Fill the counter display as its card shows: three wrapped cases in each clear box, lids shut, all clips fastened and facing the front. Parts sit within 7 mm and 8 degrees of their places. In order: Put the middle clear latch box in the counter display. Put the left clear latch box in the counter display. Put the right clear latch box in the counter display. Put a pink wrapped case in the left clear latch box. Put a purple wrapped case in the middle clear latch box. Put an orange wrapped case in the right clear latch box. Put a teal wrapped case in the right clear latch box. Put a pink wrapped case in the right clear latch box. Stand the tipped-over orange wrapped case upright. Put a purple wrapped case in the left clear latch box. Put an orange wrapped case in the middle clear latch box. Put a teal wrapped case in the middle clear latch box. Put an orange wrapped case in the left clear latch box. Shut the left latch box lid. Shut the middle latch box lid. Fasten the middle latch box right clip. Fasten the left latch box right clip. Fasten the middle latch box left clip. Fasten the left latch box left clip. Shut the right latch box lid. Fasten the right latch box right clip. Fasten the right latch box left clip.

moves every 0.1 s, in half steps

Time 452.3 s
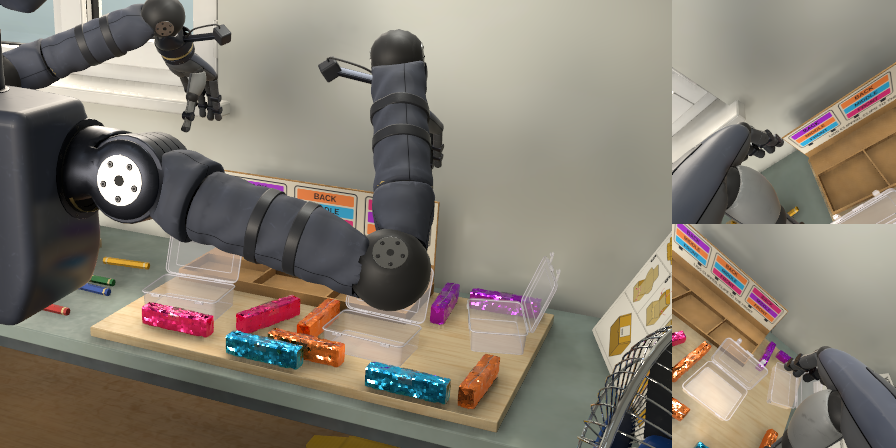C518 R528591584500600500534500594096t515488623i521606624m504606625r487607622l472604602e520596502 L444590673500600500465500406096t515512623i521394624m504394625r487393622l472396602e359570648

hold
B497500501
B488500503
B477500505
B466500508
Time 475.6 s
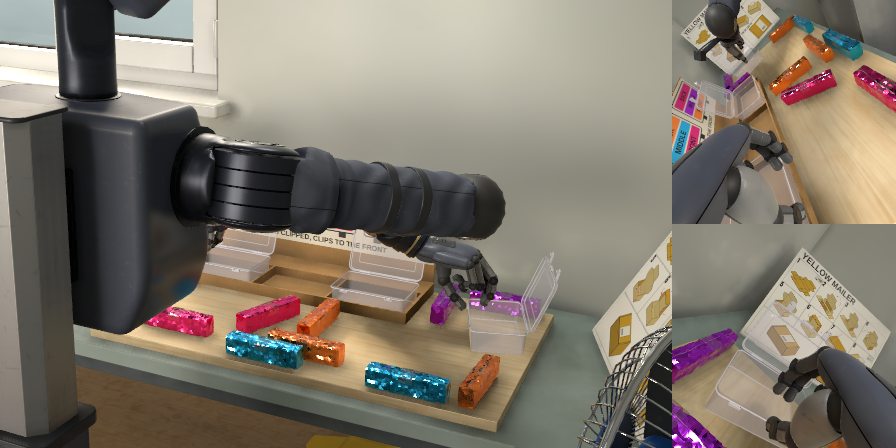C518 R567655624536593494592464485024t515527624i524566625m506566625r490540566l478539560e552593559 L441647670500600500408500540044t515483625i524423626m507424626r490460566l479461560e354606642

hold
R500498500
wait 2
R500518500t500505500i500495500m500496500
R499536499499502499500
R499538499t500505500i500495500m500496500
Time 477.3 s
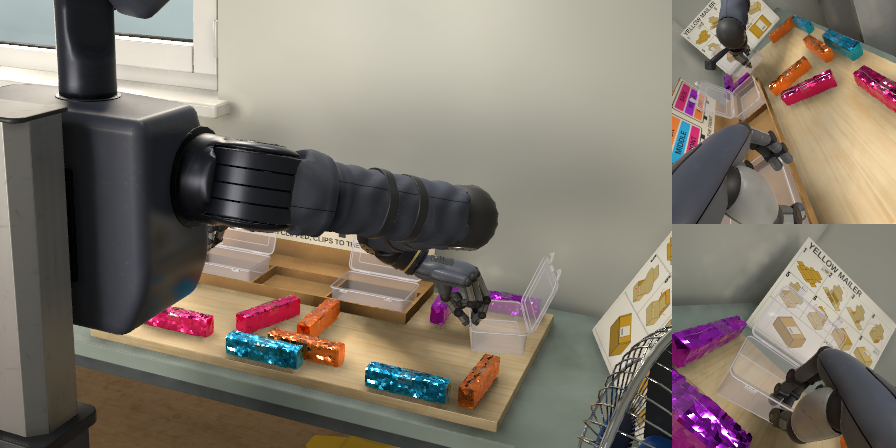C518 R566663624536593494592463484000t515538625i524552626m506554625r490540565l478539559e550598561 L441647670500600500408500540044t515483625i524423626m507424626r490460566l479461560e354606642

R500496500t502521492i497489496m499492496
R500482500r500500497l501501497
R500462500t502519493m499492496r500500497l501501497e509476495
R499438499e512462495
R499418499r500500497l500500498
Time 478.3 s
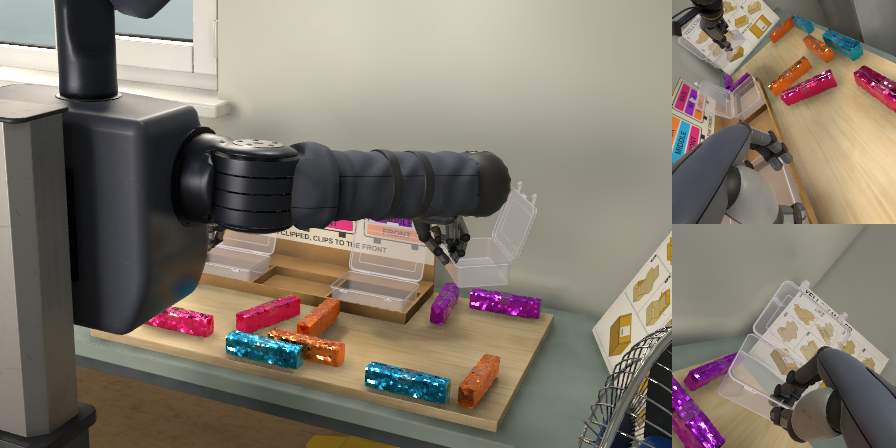C518 R553635630536593502593464504000t515539624i523551626m506553625r490541557l479540552e553585560 L441647670500600500408500540044t515483625i524423626m507424626r490460566l479461560e354606642

R386462544500448500500e486478529
R384462545500448500500r500501499l500501499e483482532
R384462545500448500500e478482536
R384462545500446500500e475476538
R384464545500446500500e474474537
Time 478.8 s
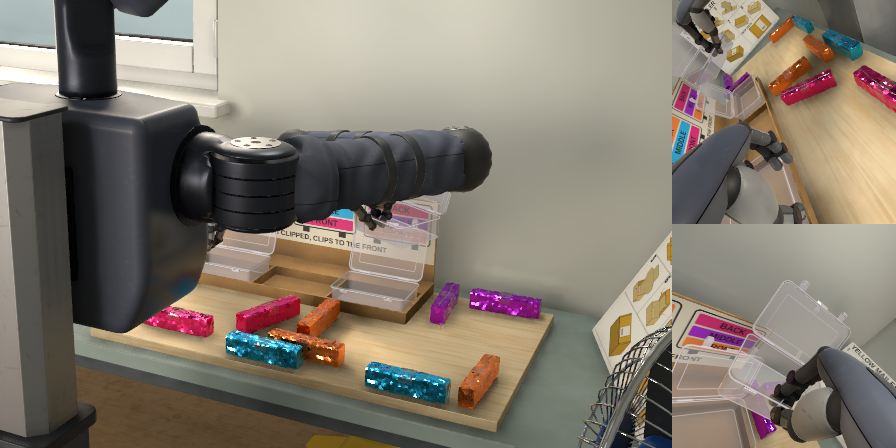C518 R521625643531593519579464549000t515539624i523551626m506553625r490542556l478541551e547579569 L441647670500600500408500540044t515483625i524423626m507424626r490460566l479461560e354605642

R384466545500448500500e474482537
R387470545500448500500e471484534
R392490541500450500500e471492534 Le499500501
R400510539500454503500e472504531
R425538533501464501500e479516524
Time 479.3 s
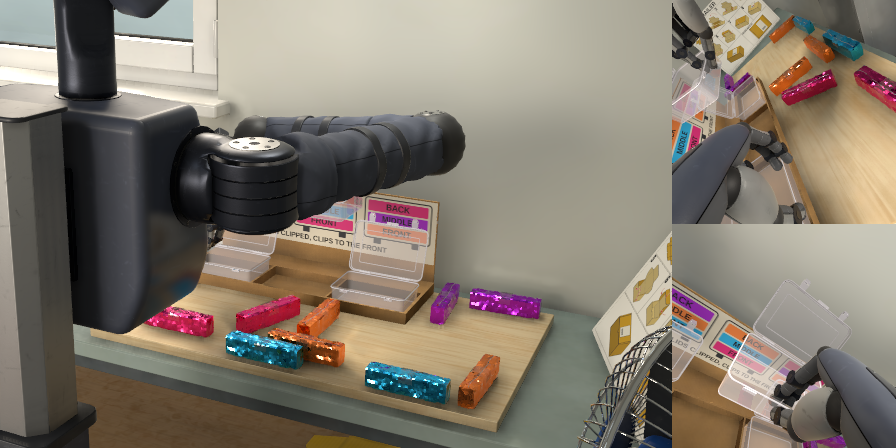C518 R491622656519593530549464579000t515539624i523551626m506554625r490542556l478542551e539576579 L441647670500600500408500540044t515483625i524423626m507424626r490460566l479461560e354605642

R451572520500476500500e484538518 Le500502500
R477586510501488501500e491546508
R494592503501496501500e494548503
R500592500
R499588499
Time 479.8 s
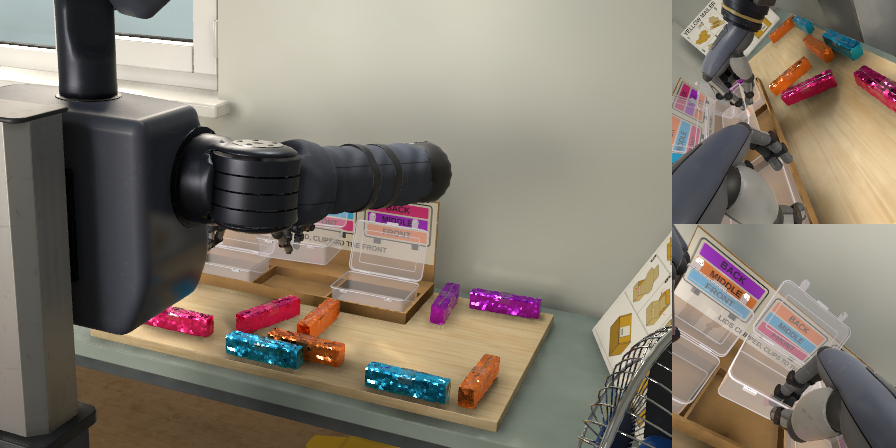C518 R486646658517593532543464583000t515539624i523551626m506554625r490542556l478542551e535588582 L441647670500600500408500540044t515483625i524423626m507424626r490460566l479461560e353605642

R501570499
R501546499e494522500
R501522499
hold
R499500499
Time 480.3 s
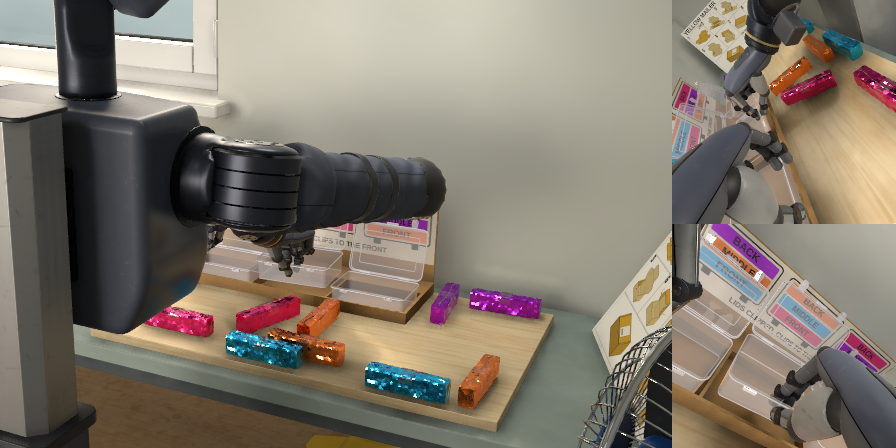C518 R486655658517593532543464583000t515539624i523551626m506554625r490542556l478542551e534594582 L441647670500600500408500540044t515483625i524423626m507424626r490460566l479461560e353605642

hold
hold
R500498503496502504500
R498500504492504510500
R499512501494502508500
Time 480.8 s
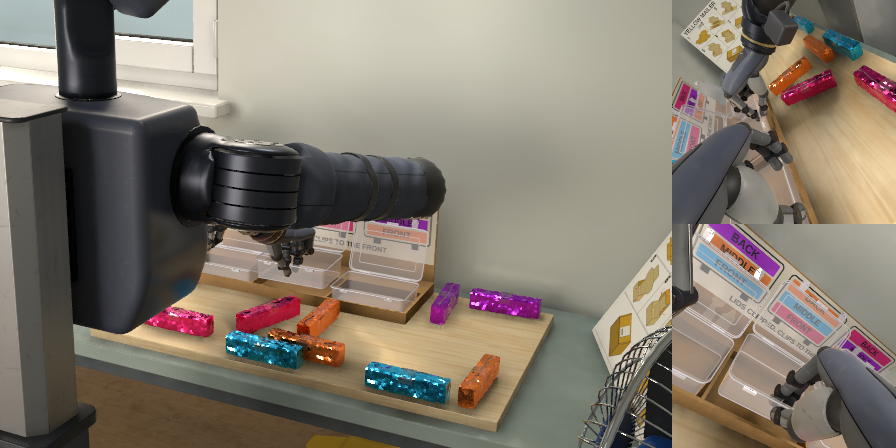C518 R486655658513595529546469583000t515539624i523551626m506553625r490542556l478542551e534594582 L441647670500600500408500540044t515483625i524423626m507424626r490460566l479461560e353605642

R500528500496502504500
R500530500
R500524500
R500514500
hold
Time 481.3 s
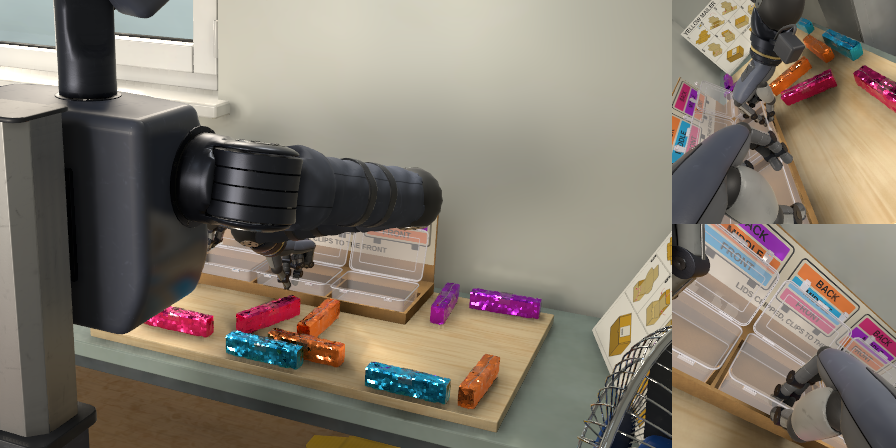C518 R486661658512596527547470583000t515539624i523551626m506553625r490542556l478542551e533598582 L441647670500600500408500540044t515483625i524423626m507424626r490460566l479461560e353605642

hold
hold
R500500500t502510497i499495498m500496498
Rt500499500i500499500m500499500
Rt500499500i500502500m500502500
